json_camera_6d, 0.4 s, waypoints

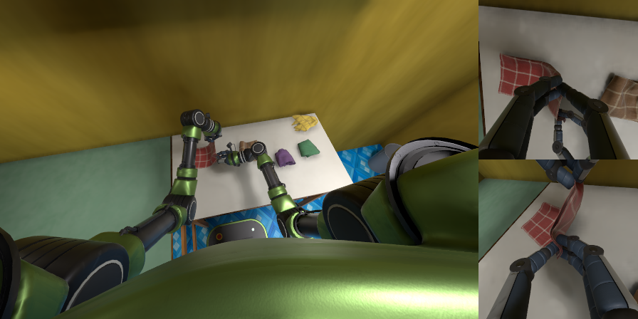R -110 -15 873, -73 -7 68, 59 -56 58, 0, tips 0 -7 147, 12 6 149, -12 5 147. L -143 -113 860, -13 26 96, 97 -16 17, 0, tips 0 7 145, 12 -3 148, -12 -3 146. Base. Head -11 63. Camera 853, 0 -45 -89
{"right": {"position": [-0.110, -0.015, 0.873], "rotation": [-0.338, -0.824, -0.455, 0.593, -0.562, 0.577], "gripper": 0.000, "thumb": [0.000, -0.007, 0.147], "index": [0.012, 0.006, 0.149], "middle": [-0.012, 0.005, 0.147]}, "left": {"position": [-0.143, -0.113, 0.860], "rotation": [-0.202, -0.953, 0.228, 0.971, -0.164, 0.174], "gripper": 0.000, "thumb": [0.000, 0.007, 0.145], "index": [0.012, -0.003, 0.148], "middle": [-0.012, -0.003, 0.146]}, "base": [0.000, 0.000, 0.000], "head": [-0.192, 1.098]}

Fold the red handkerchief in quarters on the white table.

{"right": {"position": [-0.132, -0.025, 0.862], "rotation": [-0.280, -0.901, -0.330, 0.812, -0.406, 0.419], "gripper": 0.000, "thumb": [0.000, 0.009, 0.140], "index": [0.012, -0.008, 0.142], "middle": [-0.012, -0.005, 0.143]}, "left": {"position": [-0.157, -0.126, 0.900], "rotation": [-0.233, -0.927, 0.294, 0.967, -0.188, 0.173], "gripper": 0.000, "thumb": [0.000, -0.006, 0.139], "index": [0.012, 0.009, 0.142], "middle": [-0.012, 0.005, 0.142]}, "base": [0.000, 0.000, 0.000], "head": [-0.193, 1.098]}
